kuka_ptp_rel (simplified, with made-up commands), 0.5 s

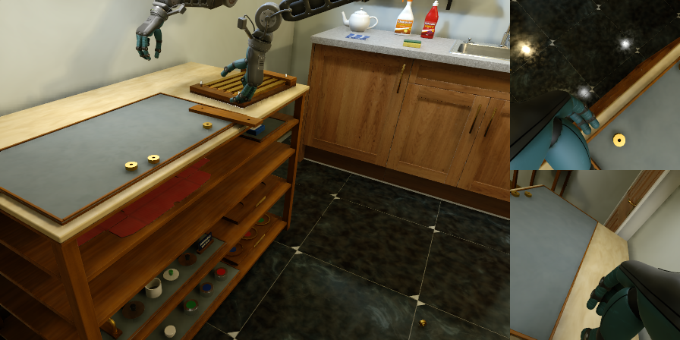R joints -31 16 3 126 11 -58 8, 364 -292 974, 0 0 -100, 100 0 0, 26, tips 15 27 124, 24 67 125, 6 67 125, -10 40 66. L joints 47 57 -86 109 54 -50 151, 430 155 972, 14 -79 -60, -11 -62 78, 66, tips 15 -6 125, 24 -88 126, 7 -87 126, -10 -40 66. Torso joints 580. Base. Camera 1221 849 1295, -70 -52 -50, -62 79 5

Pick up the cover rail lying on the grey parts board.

R: PTP_REL {A1 0.02, A2 0.03, A3 0.03, A4 0.04, A5 0.03, A6 -0.05, A7 0.00}
R: GRIP(26.0)
L: PTP_REL {A1 1.06, A2 -0.32, A3 0.51, A4 -1.43, A5 9.14, A6 -4.95, A7 0.57}
